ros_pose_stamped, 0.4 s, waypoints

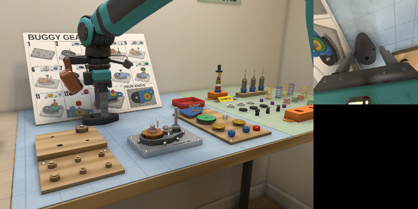R 728 -13 841, 0 -1 -100, -90 43 0, 79. Camera 132 411 1044, 64 -73 -26, -75 -66 0
pose: {position: {x: 0.7281, y: -0.0126, z: 0.8413}, orientation: {x: 0.532, y: -0.847, z: 0.002, w: 0.002}}
gripper: {position: 0.0794}

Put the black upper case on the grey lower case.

pose: {position: {x: 0.7255, y: -0.0109, z: 0.8212}, orientation: {x: 0.532, y: -0.847, z: 0.001, w: 0.000}}
